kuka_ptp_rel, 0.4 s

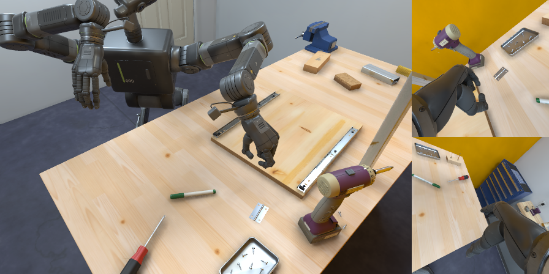R joints 140 16 -82 93 -90 98 -103, 486 12 231, 0 0 -100, 100 0 0, 96, tips 15 -12 123, 21 106 124, 4 106 125, -13 107 122, -28 104 102. L joints -27 129 40 81 84 -72 69, 614 473 108, 1 2 -100, -68 -73 -2, 11, tips 17 -27 106, 18 -63 106, 6 -43 74, -10 -40 66, -21 -39 59. Torso joints 136. Camera 1147 364 674, -74 -5 -67, -7 100 1

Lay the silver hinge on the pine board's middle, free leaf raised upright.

R: PTP_REL {A1 0.09, A2 -0.06, A3 0.05, A4 0.07, A5 0.05, A6 0.07, A7 0.12}
L: PTP_REL {A1 -16.73, A2 12.18, A3 1.58, A4 -22.87, A5 4.76, A6 2.66, A7 3.72}
L: GRIP(8.6)
L: SET_thumb({thumb_x 0.5, thumb_y -1.3, thumb_z -0.4})
L: SET_index({index_x -0.2, index_y 0.1, index_z 0.4})
L: SET_middle({middle_x 0.1, middle_y 0.1, middle_z -0.2})
L: SET_ring({ring_x -0.2, ring_y 0.1, ring_z -0.3})
L: SET_little({little_x 1.0, little_y 0.0, little_z -0.4})
